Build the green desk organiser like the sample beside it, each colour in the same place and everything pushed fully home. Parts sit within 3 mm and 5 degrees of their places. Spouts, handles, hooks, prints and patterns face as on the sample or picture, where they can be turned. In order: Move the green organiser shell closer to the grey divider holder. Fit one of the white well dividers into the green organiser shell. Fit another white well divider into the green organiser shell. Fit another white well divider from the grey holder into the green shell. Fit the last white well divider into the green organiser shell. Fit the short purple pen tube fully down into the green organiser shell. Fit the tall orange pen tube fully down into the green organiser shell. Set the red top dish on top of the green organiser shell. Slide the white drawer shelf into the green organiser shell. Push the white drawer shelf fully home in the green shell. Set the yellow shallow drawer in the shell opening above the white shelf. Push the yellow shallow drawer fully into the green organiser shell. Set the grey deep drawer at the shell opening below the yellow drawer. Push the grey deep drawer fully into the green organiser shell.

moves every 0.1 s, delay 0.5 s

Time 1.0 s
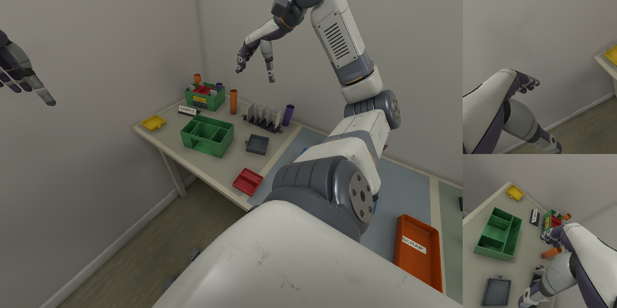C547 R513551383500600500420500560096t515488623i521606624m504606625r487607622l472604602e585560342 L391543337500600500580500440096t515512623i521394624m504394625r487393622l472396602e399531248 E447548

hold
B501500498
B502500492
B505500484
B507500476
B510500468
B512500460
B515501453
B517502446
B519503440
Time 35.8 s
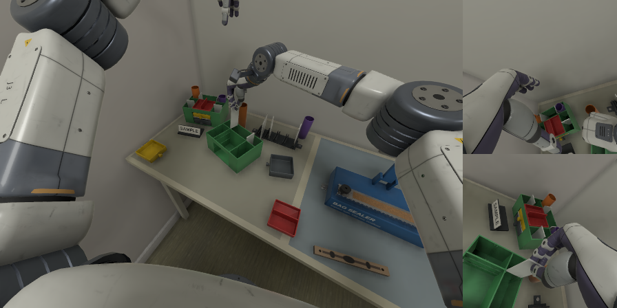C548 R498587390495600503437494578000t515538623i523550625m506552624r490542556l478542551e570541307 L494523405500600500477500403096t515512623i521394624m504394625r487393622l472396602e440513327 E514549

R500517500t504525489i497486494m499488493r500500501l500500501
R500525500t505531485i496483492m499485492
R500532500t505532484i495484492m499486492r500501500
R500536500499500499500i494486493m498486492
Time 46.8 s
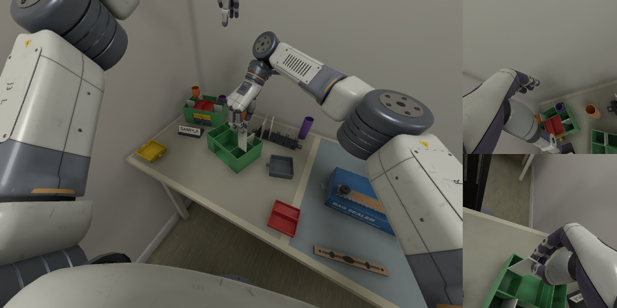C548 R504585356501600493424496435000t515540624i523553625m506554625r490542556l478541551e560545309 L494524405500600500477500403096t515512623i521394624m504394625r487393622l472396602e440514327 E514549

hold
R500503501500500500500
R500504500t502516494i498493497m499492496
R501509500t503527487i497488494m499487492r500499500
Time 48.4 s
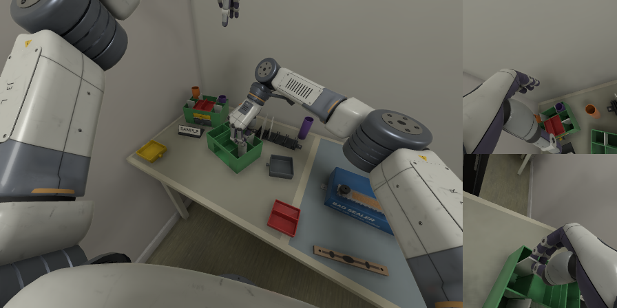C548 R505601355497600498424496435000t515540624i526552624m506552624r490543556l478541551e567555309 L494523405500600500477500403096t515512623i521394624m504394625r487393622l472396602e440514327 E514549

hold
R500508500
R500511500
R500514500
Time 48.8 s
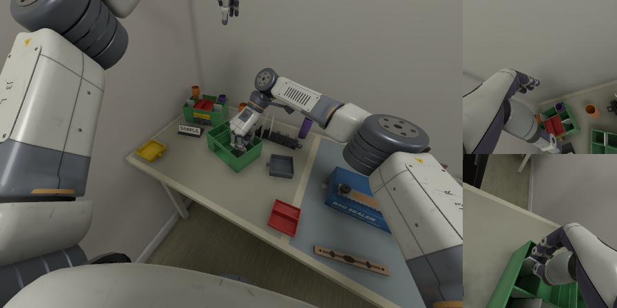C548 R505607355496600499424496435000t514541623i525552625m506553624r490543556l478541551e568557309 L494522405500600500477500403096t515512623i521394624m504394625r487393622l472396602e440513327 E514549

hold
R500512500t506533482i496484492
hold
hold
R500508499
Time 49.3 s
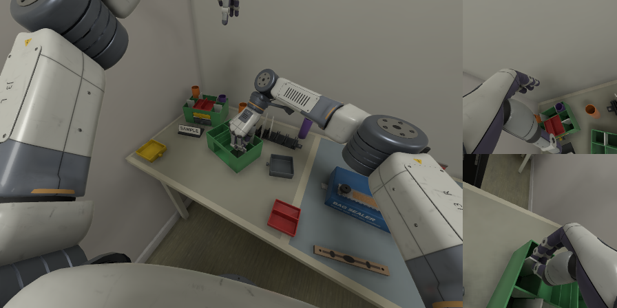C548 R505607355496600499424496435000t514541623i524552625m506553624r490543556l478541551e567557309 L494523405500600500477500403096t515512623i521394624m504394625r487393622l472396602e440513327 E514549

R500505499
R500502499
R501499499
hold
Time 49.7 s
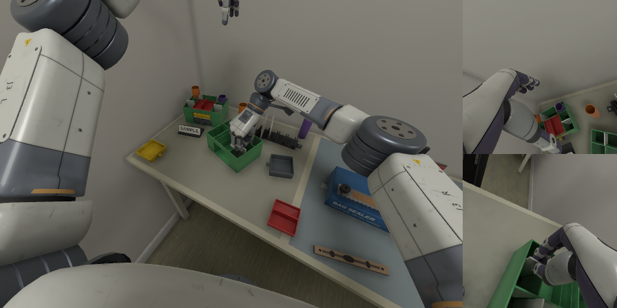C548 R505608356496600499424496435000t514541623i520552625m506553624r490543556l478541551e567558309 L494522405500600500477500403096t515512623i521394624m504394625r487393622l472396602e440513327 E514549

hold
hold
hold
hold
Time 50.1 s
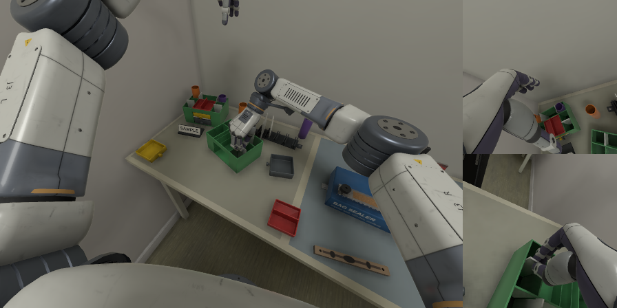C548 R505607355497600498424496435000t514541623i519553625m506553624r490543556l478541551e568557308 L494523405500600500477500403096t515512623i521394624m504394625r487393622l472396602e440513327 E514549

Lr500502500
Li501500500m501500500r500520501l501508504
Li502500500r501552487l503537506
Lm502500500r502563458l507561486
Li502500500r502544447l507556457
Lr502516459l505528452
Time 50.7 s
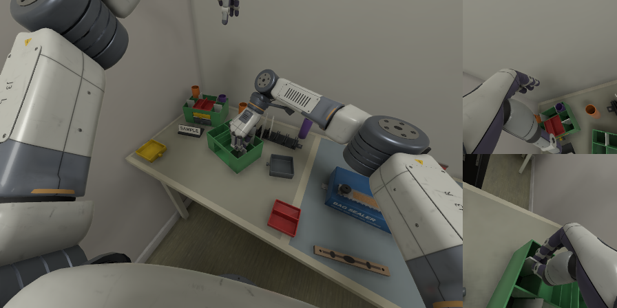C548 R506607355497600498424496435000t514541623i519553625m506553624r490543556l478541551e568557308 L495523405500600500477500403096t515512623i521394624m504394625r487393622l472396602e441513327 E514549

Lr501502485l501504470
Lr500500498l500499493
Rt504525488i501486493m499488493 Lt500495501i500507501m500506500r500500497l500500497
Rt501509497i501495498m500496498 Lt500488501i500515501m500512500l500500498
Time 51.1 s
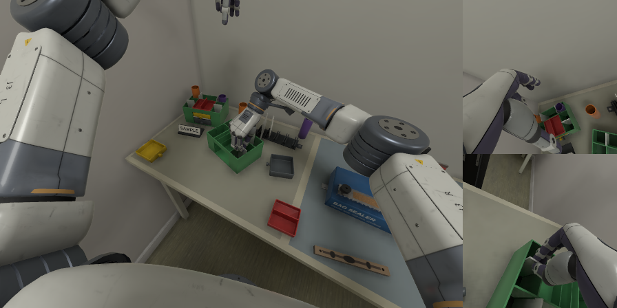C548 R506607355497600498424496435000t514541623i519553625m506553624r490543556l478541551e568557308 L494523405500600500477500403096t515512623i523394624m505394625r489454597l475447601e440513327 E514549

Rt500499500i499501500m500501500 Lt500488501i500514501m500512500
Rt499497500i497503500m499503500 Lt500487500i500511500m500512500
Rt499495500i498505500m500505500 Lt500488500i500511500m500512500
Rt500494500i501506500m500507500r500498504l500499502 Lt500487500i500511500m500512500
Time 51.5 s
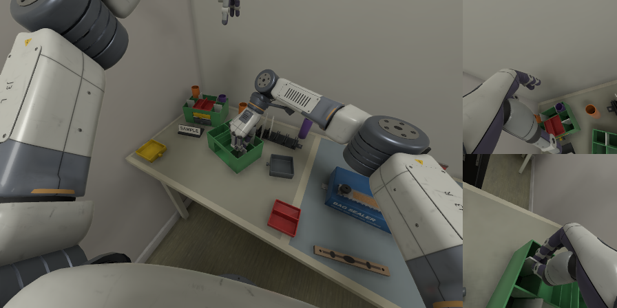C548 R506607355497600498424496435000t514541623i519553625m506553624r490543556l478541551e568557308 L494523405500600500477500403096t515512623i524395624m506394625r490460570l479461562e440513327 E514549

Rt500494500i503505500r500499503l500498505 Lt500487500i500511500m500512500
Rt501497501r500498507l500499504 Lt500488500i500512500m500512500
Ri503502501r500499504 Lt500490500i500511500m500512500
Ri502501500l500500502 Lt500491500i500506500m500507500
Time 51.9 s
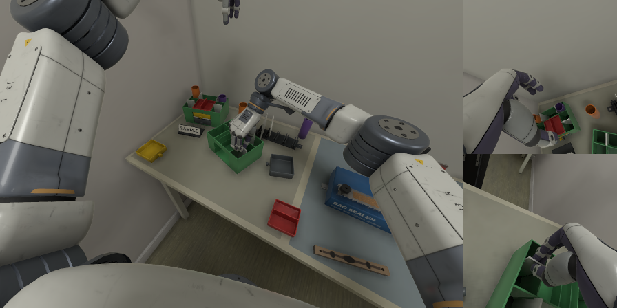C548 R506607355497600498424496435002t514538624i519555625m507555624r490543556l478541551e568557308 L494523405500600500477500403072t515497624i524411626m506409625r490460566l479461559e440513327 E514549

Rm499500501r500500502 Lt500498500i500504500m500505500
Lt500497500m500503500
Rr500500502l500500502 Lt500497499i500504499m500503499
Rr500500502 Lt501485497i499508498m500508498r500500497l500500498
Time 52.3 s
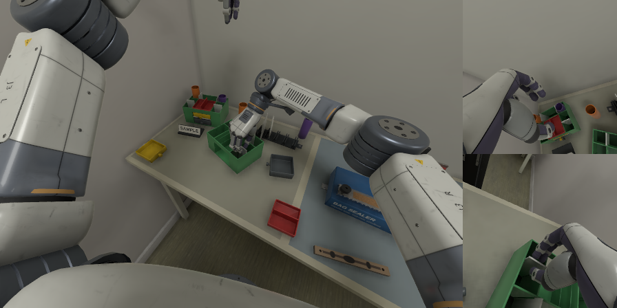C548 R506607355497600498424496435014t514532624i522561625m507562625r490541561l478540555e568557308 L494523405500600500477500403042t515482624i524426626m506424625r490460566l479461559e440513327 E514549

R500499500 L501501500t500495499i500502499m500503499r500500499l501500500
R500492500l501500501 L503505499501503500500t501488498i499505499m500506499r500499498l500500498
R501483500r500499501 L507512498502508501500t499507502i500495501m500496501r500500501l500500501
R503474500 L512522496503514501500r500500501l500500501
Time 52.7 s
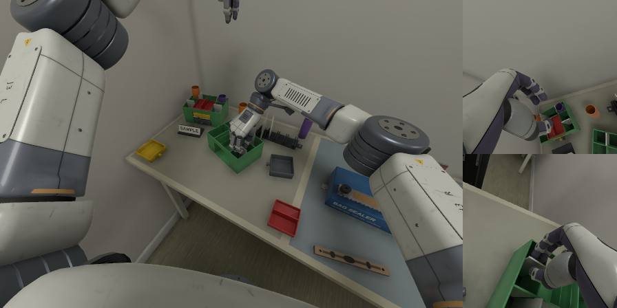C548 R506607355497600498424496435014t515533625i523561625m506562626r490541564l478540557e568557308 L494523405500600500477500403031t515477624i524432626m506431625r490460566l479461559e440513327 E514549

R508470499l500499501e509482498 L518531494504520502500i501495501
R522476495 L523542493505526502500
R536484491 L528549491506531502500e484532510
R550489488 L532554490507533503500e489533509
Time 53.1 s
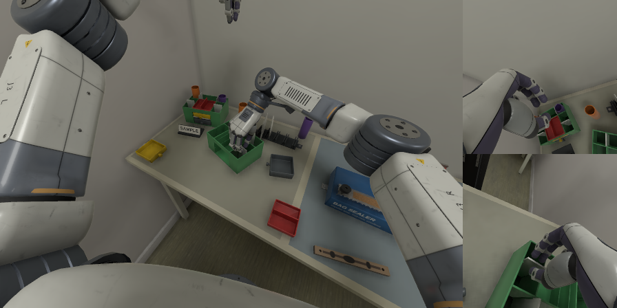C548 R506605355497600498424496435014t515533625i523561625m506562626r490541565l478540559e568557308 L495524405500600501474501403015t516466623i523437624m506437624r490460565l479461558e440514327 E514549

R557489487 L533555490508534503500e494535508
R555490486 L532556490508535502500e500536508
R547492488 L531556490507536502500
R532495492 L530556491507535503500
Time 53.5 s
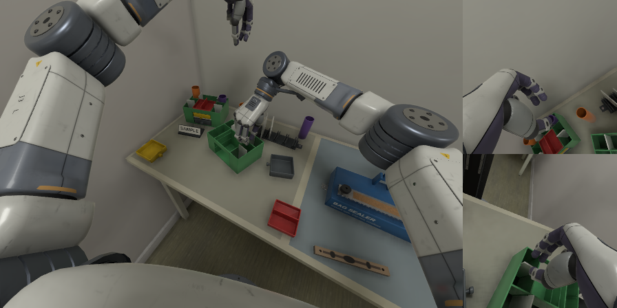C548 R512595353497600498424497435014t515533625i523561625m506562626r490540566l478539560e573551307 L504539403498600508445505417028t515474625i524432625m506432625r490460566l479461559e434522330 E514549

R521497495 L530556491508535503500
R510498497 L530556491508535503500
L528551492507532502500
R500500500 L525545492506528502500
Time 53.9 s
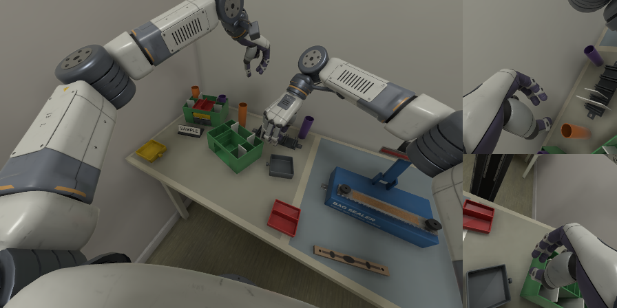C548 R534590348497600499424497435014t515533625i523561625m506562626r490540566l478539560e591549300 L517562399501598520412510454028t515475625i524432625m506432625r490460566l479461559e430537334 E514549

L520536494505523502500
L513524496504516501500
L508515497503510501500
L503506499
